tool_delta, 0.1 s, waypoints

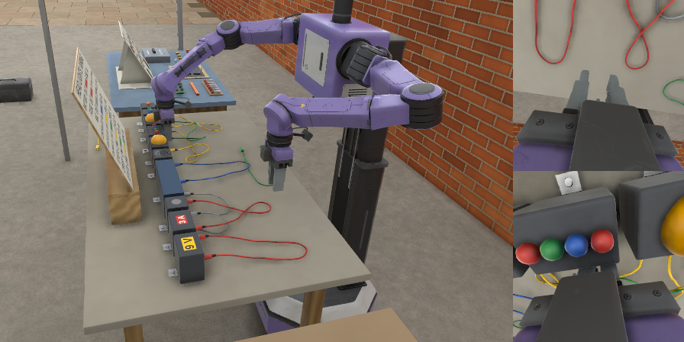R -307 726 1595, 2 100 1, -30 0 95, 11. L 84 621 1087, 0 100 0, -30 0 95, 30. Base. Camera 1569, 2 47 88, 100 -5 0

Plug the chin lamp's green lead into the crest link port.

R510501500501502501489 L503501501500500501500 B500500500
